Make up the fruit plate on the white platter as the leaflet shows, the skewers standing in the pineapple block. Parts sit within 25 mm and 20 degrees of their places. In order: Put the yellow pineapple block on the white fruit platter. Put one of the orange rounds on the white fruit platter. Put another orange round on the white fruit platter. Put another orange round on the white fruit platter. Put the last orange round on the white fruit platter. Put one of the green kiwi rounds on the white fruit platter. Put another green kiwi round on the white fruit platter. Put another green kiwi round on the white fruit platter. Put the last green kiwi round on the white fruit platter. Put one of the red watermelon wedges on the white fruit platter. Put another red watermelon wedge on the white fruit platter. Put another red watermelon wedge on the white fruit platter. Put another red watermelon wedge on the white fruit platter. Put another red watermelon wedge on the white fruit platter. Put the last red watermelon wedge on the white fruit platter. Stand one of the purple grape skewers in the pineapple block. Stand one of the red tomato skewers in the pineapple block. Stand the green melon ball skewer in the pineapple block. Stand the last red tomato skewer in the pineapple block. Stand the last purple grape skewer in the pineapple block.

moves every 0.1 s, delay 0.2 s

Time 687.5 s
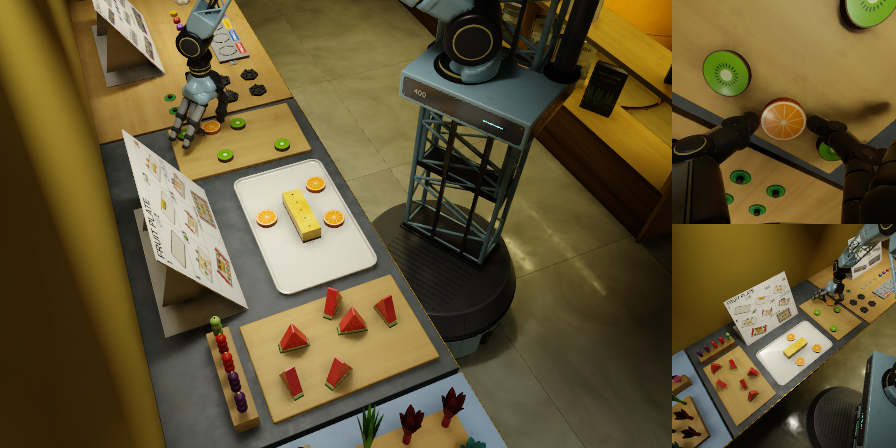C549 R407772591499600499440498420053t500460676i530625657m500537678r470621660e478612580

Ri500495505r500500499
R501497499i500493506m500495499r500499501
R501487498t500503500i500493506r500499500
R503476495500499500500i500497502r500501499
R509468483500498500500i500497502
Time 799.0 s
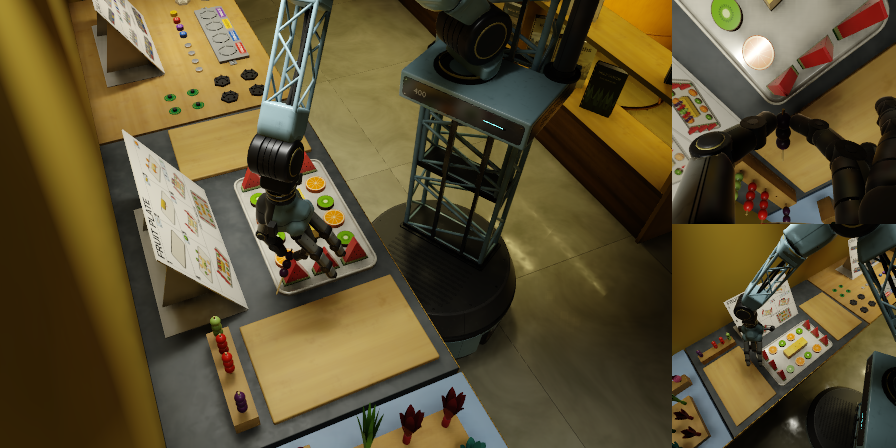C549 R476744446503600502596497471013t500480676i530607670m500517678r470607670e507590515

R514485515507483500500
R513486517507484501500
R512486518508484501500
R509487519508484501500
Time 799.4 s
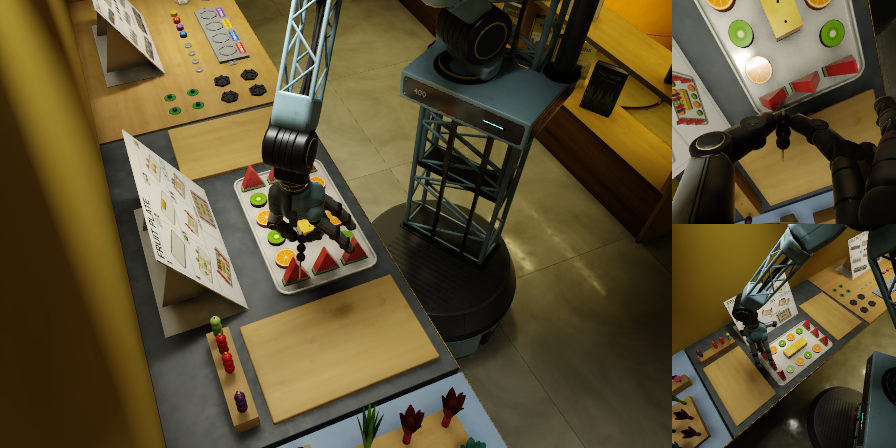C549 R482738453502599512600499495013t500480676i530606670m500517678r470606670e511585517

R506488522510486502500
R504489525512488503500
R501491525515492504500
R497493524517495505500
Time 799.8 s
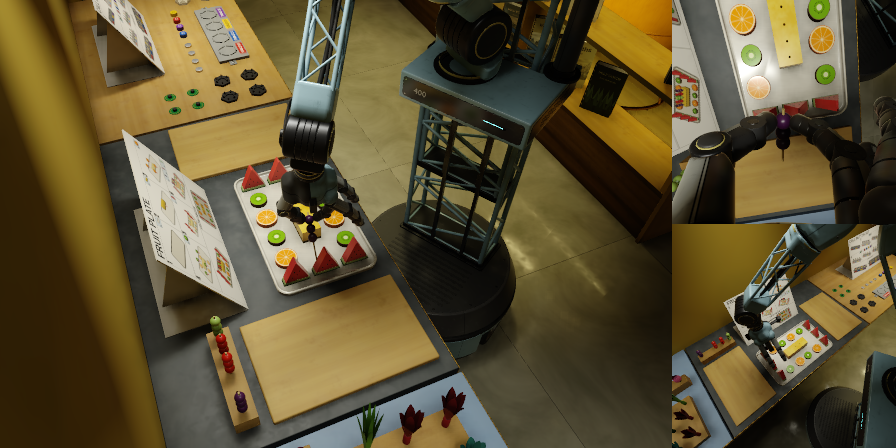C549 R486732462495597524598500519013t500480676i530606670m500517678r470606670e517580519

R493496523517497506500
R492498523518498506500
R490499522518498506500
R488500521518498507500
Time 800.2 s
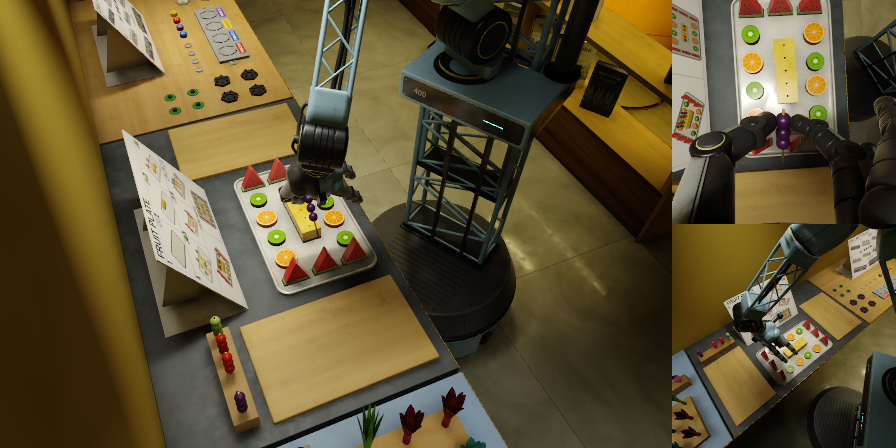C549 R485729473486589544596501529013t500480676i530606670m500517678r470606670e521580514

R487501522517498507500
R487502522517498507500
R486503522518498507500
R486503521518498507500
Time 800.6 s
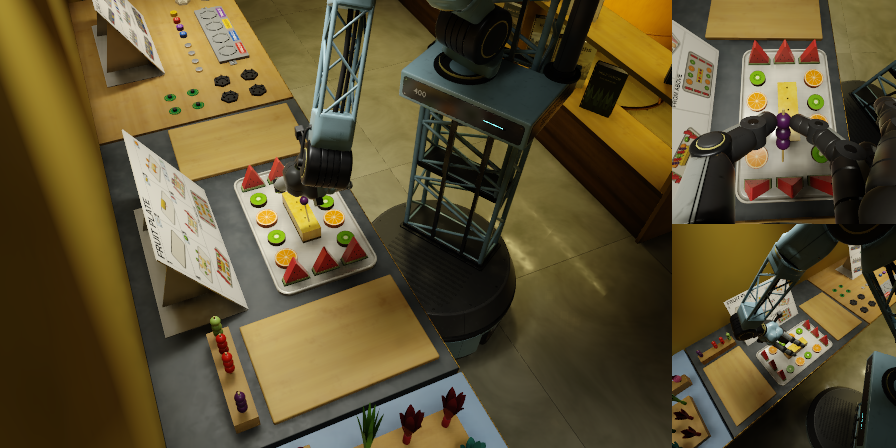C549 R480728483477574564595502532013t500480676i530606670m500517678r470606670e520585505

R486503521517498508500
R486503522517497508500
R486506522517497508500
R486509521517497508500
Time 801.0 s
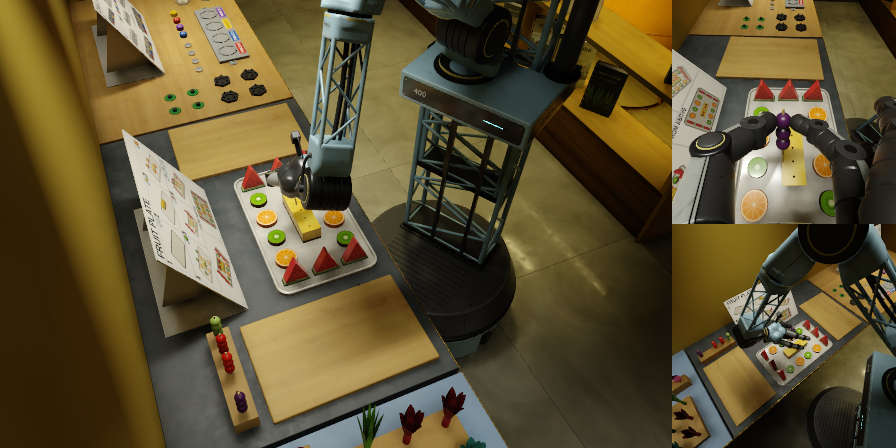C549 R474728493469553579593502535013t500480676i530606670m500517678r470606670e518594495

R486517521515498507500
R488524520511498506500
R492525514507498504500m500495498
R497520506t500505498m500494498e490521492
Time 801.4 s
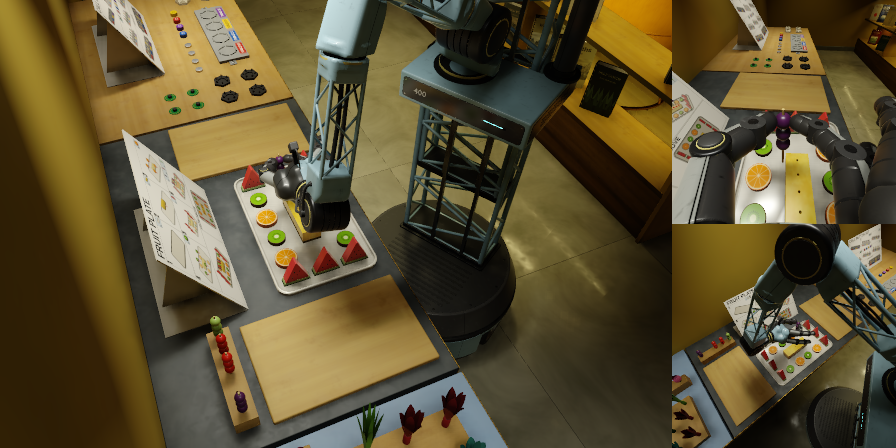C549 R468732503462529588592503539013t500480676i530606670m500517678r470606670e515606484

R500511501500500500500e494510498
Rt500504498i500501500m500495498r500501500e498502500
Ri500502499r500502499
Ri500503498r500503498
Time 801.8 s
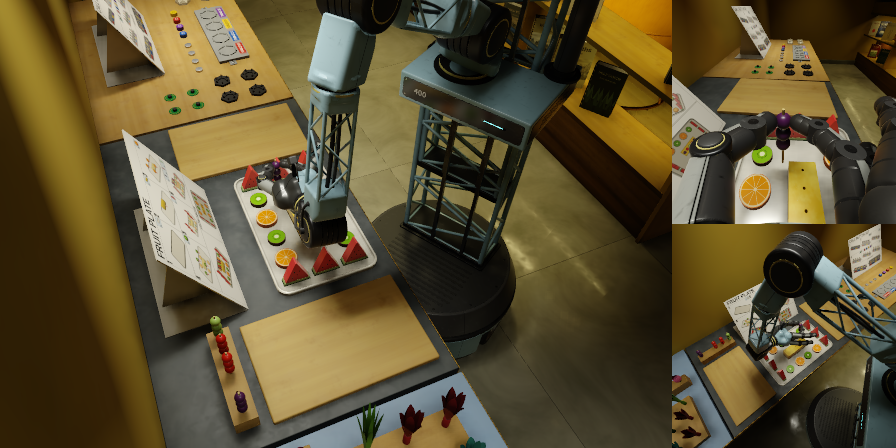C549 R466740506460523589591503541013t500480676i530606670m500517678r470606670e511616480

R501501501t500503499
R509502504
R518503507500500501500
R520503507
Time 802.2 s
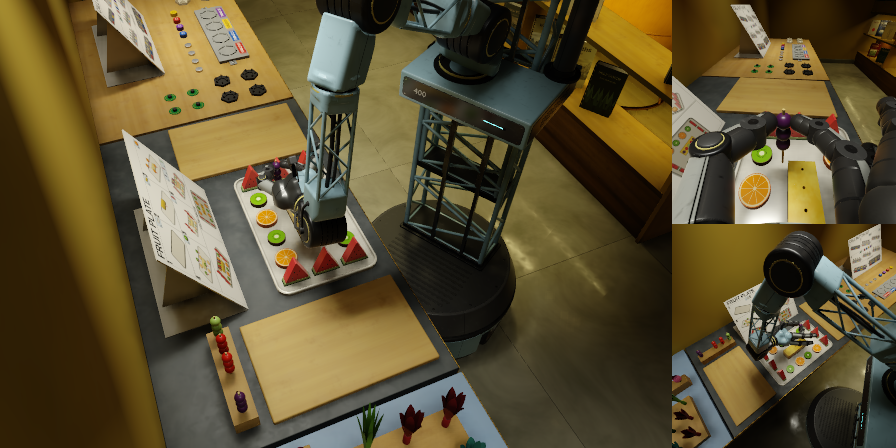C549 R466740506460523589591503541013t500480676i530609669m500517678r470609669e511615480

R516504506
R508503504
R502502502
hold
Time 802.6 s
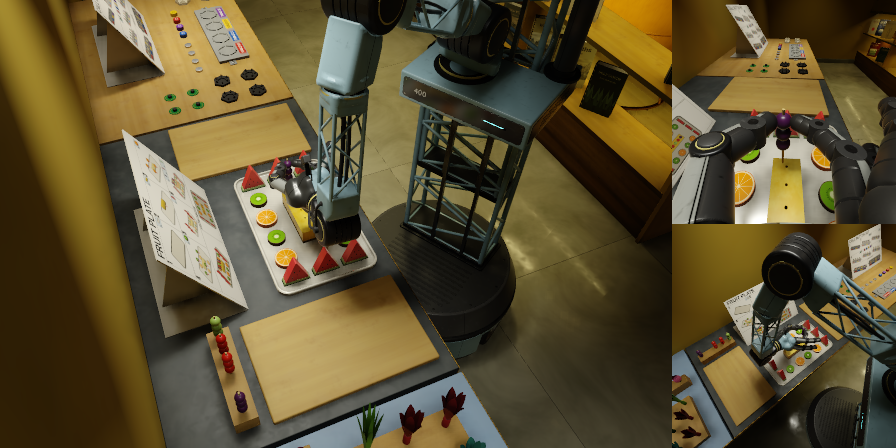C549 R473742509459523588591504541013t500480676i530609668m500517678r470609668e513615478

R500500500
hold
hold
R501502501
R501504501
